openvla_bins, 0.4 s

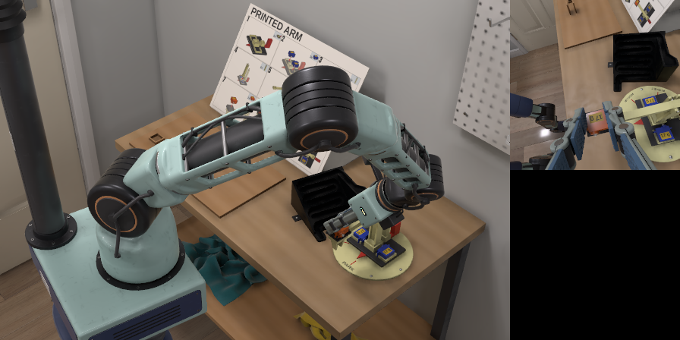R 169 102 1502, -40 31 86, 76 -42 50, 27. Base. Camera 1211, 0 -77 -64

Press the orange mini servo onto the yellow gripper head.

128 135 135 128 128 128 0 128 128 128
